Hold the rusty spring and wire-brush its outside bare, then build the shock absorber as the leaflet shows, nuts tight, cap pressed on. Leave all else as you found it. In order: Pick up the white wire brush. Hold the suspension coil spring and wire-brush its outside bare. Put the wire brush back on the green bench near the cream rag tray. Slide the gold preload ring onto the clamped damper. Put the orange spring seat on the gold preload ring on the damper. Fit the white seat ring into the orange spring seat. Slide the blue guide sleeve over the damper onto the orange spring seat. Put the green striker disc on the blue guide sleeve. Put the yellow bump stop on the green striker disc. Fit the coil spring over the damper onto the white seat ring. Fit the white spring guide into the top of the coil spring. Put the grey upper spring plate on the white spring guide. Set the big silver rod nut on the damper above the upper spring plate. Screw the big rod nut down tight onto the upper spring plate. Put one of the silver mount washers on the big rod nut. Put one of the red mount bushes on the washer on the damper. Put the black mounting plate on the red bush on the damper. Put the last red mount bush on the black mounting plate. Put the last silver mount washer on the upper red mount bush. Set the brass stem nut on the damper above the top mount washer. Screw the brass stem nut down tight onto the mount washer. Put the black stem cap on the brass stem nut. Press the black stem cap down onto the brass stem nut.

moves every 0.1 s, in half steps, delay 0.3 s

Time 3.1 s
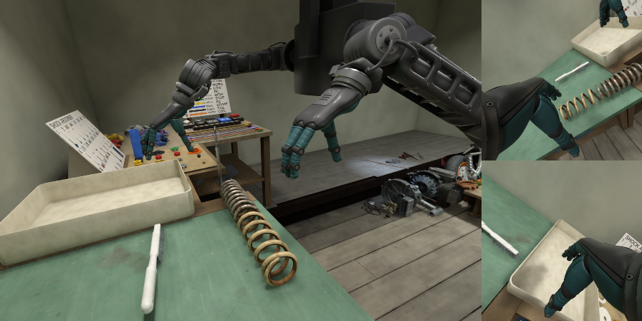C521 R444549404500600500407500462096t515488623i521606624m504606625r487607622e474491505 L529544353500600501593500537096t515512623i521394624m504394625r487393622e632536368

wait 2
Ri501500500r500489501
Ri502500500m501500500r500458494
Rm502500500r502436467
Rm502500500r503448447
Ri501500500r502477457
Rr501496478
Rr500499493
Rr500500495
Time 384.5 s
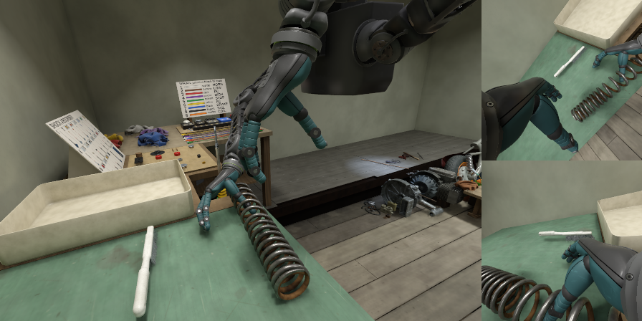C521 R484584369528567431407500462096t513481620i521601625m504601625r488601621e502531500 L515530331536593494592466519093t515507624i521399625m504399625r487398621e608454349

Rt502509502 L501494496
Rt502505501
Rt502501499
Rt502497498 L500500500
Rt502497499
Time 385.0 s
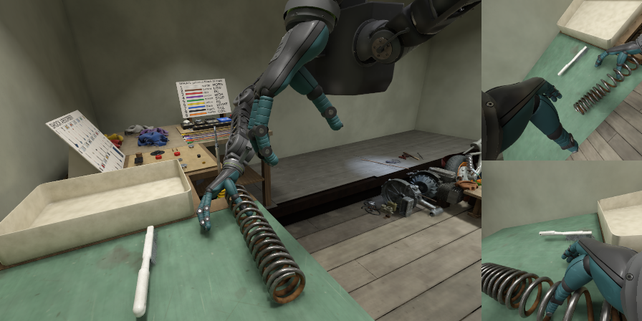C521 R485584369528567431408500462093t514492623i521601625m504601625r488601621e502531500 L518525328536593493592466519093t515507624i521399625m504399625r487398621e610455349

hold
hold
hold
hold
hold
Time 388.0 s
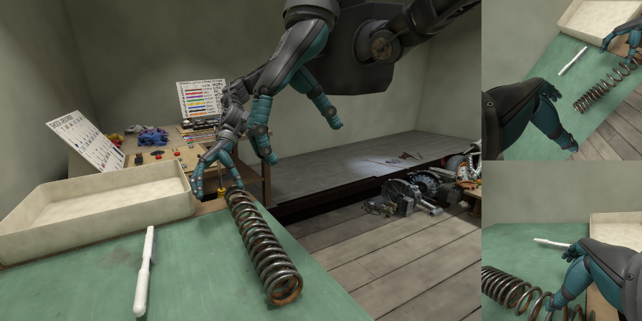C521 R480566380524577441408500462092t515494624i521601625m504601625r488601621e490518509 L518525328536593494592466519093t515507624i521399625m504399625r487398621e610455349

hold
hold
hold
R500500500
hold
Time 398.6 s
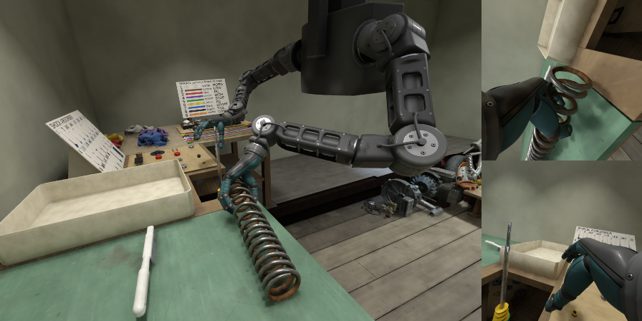C521 R461563479479575437420450467092t515494624i521601625m504601625r488601621e509509600 L493584381514584447597500526043t516481623i521425624m504421625r488429621e592549374

L499494499
L499494496
L497494494
hold
hold
hold
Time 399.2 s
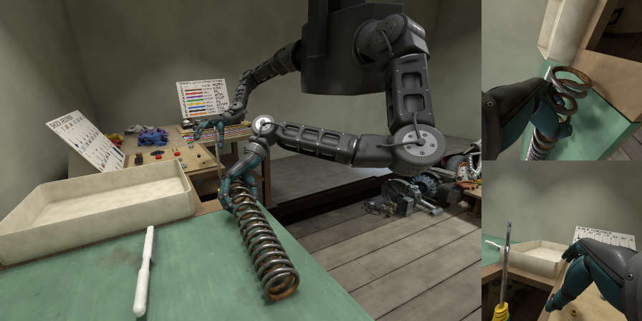C521 R461563479479575437420450467092t515494624i521601625m504601625r488601621e509509600 L493583381514584447597501526043t516481623i522425624m504421625r488429621e592549374

L499482501504500501500
L497466503511500503500
L497446506520502506500
L496430510527502507500
L496420513531500509500
L496418510532500507500
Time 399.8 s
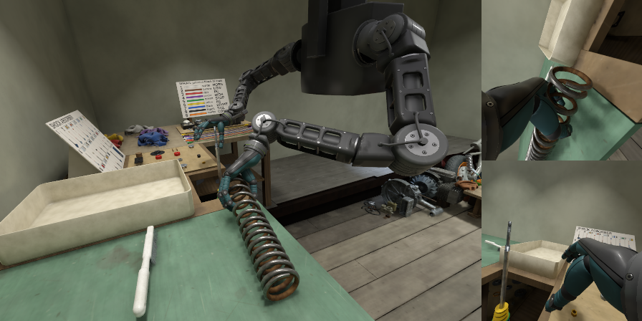C521 R461563479479575437420450467092t515494624i521601625m504601625r488601621e509509600 L493579381512587453597500526043t516481623i522425624m504421625r488429621e593548372

L496422507532500507500
L497424506532500510500
L497428506532500510500e496492493
L497432506531502509500
L497434503531502509500
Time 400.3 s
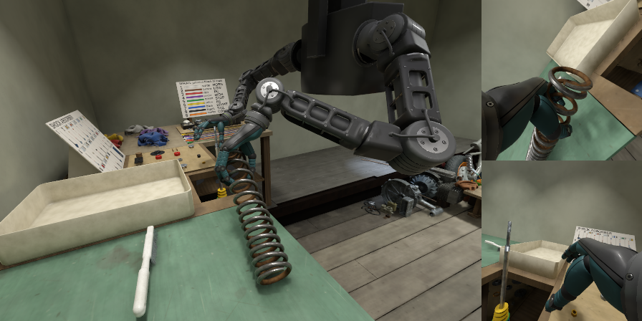C521 R461563479479575437420450467092t515494624i521601625m504601625r488601621e509509600 L492560385505598482597500526043t515481623i522425624m504421625r488429621e593546371

L499436501531500509500
L499442501531500509500t502462488m501516495
L497448500531500509500
L499452499531500509500
L499456499531500509500
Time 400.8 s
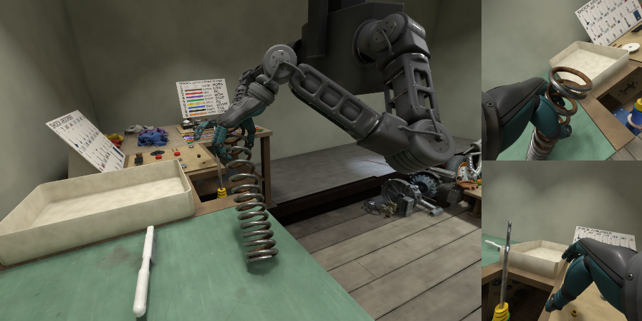C521 R461563479479575437420450467092t515494624i521601625m504601625r488601621e509509600 L492544387496599514597500526043t514481623i521425624m504421625r487429621e591546371

L499462499531500509500
L500466497531500509500t506462488i499524494r500506499
L502472490531502509500
L503478483531502509500
L503482480531500509500
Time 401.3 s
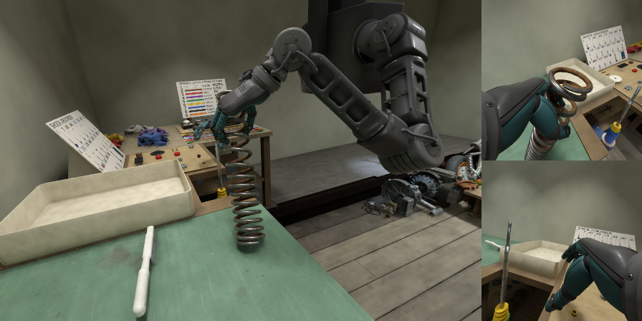C521 R461563479479575437420450467092t515494624i521601625m504601625r488601621e509509600 L491533388488589545597500526042t512481623i521427624m504421625r487428621e590549375

L504486479531500509500t508461488i498523494r501505499
L503488480528500509500
L503484483523500506500
L502476490513500504500
L500470494t509461488
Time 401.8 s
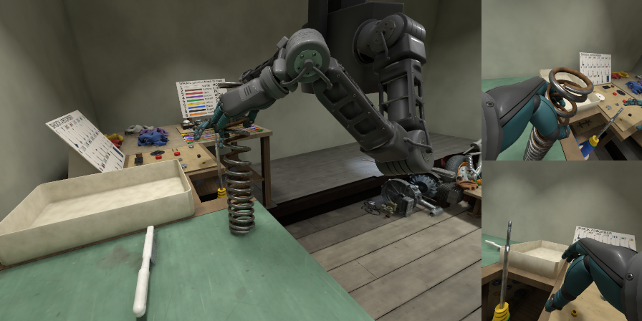C521 R461563479479575437420450467092t515494624i521601625m504601625r488601621e509509600 L492529385481569570597500526042t512482623i522427624m503422625r487429621e591553380

L500476494
hold
hold
Lt510461487
L497490497
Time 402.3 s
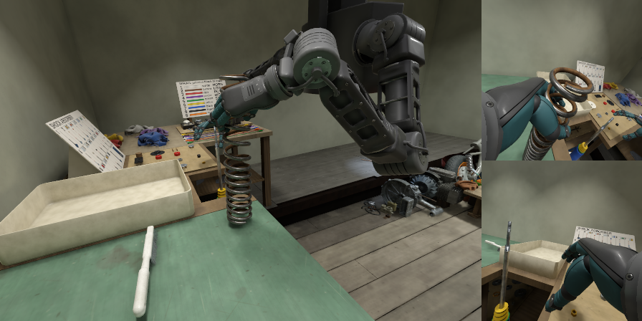C521 R461563479479575437420450467092t515494624i521601625m504601625r488601621e509509600 L492525384480561576597500526042t512482623i521427624m503422625r487429621e590553380

L496482504497502500500
L493468513497506500500
L488448528497514500500
L484430541499518499500r501503499
L481418546500520500500
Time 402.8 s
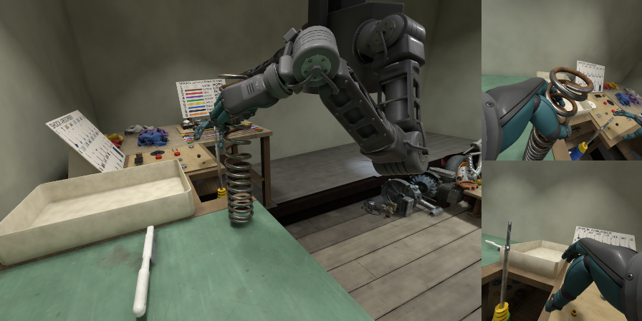C521 R461563479479575437420450467092t515494624i521601625m504601625r488601621e509509600 L492523385481562576597500524042t514482623i521427624m503422625r487430621e588552379

L480416551500522500500
L481416552499522499500r501504499
L481418552499522499500
L481418555500522500500e425454506
L480420556500520500500e435448499
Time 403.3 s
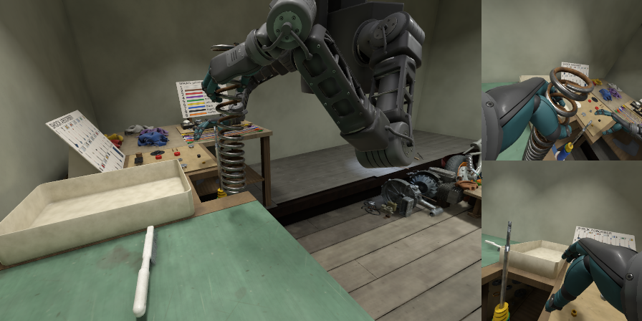C521 R461563479479575437420450467092t515494624i521601625m504601625r488601621e509509600 L488505398495561579600499506042t514482623i521427624m503422625r487430621e571542375

L480420559500520500500e446438488
L478422558499520499500t510461487m502516494e446438497
L477426562499518499500e439444515
L475430566500518500500e439448526
L475438575500520500500e444452532
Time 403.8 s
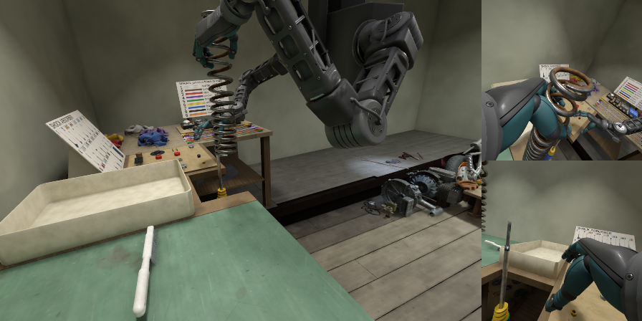C521 R461563479479575437420450467092t515494624i521601625m504601625r488601621e509509600 L484485414512560579599498486042t514482623i521427624m503422625r487430621e554527375

L474446579500520500500e456448524
L472460580500518500500e469452514
L474472576500516500500e477454505
L480484559497512500500e486468506
L487490538499506501500e493478501
